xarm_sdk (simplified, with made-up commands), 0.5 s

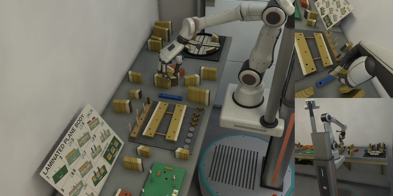R 478 58 1041, 1 1 -100, 77 64 1, 21, tips 21 44 176, 34 86 178, 9 87 178, -14 60 79, -31 59 72. Base. Camera 51 1382 2164, 30 -67 -68, -94 -32 -9
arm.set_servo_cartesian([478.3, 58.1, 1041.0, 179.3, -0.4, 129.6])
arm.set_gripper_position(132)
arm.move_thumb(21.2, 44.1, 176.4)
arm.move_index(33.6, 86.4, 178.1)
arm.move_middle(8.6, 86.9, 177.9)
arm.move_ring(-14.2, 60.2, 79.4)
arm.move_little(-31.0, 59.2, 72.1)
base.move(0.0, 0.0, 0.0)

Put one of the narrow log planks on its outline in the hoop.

arm.set_servo_cartesian([472.8, -73.5, 1042.4, 180.3, 0.1, 118.1])
arm.set_gripper_position(42)
arm.move_thumb(22.1, 56.8, 172.5)
arm.move_index(32.6, 79.4, 176.1)
arm.move_middle(8.2, 81.2, 175.8)
arm.move_ring(-14.4, 60.6, 79.0)
arm.move_little(-30.3, 59.1, 72.0)
base.move(-0.1, 0.1, 0.0)
